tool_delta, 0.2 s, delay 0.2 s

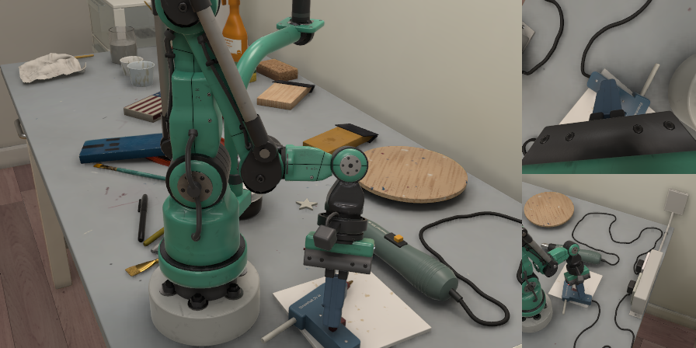R 87 479 556, -9 92 -39, -97 0 23, 0. Camera 534, 0 46 89, 100 -1 0

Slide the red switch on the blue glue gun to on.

R513499442500500500540
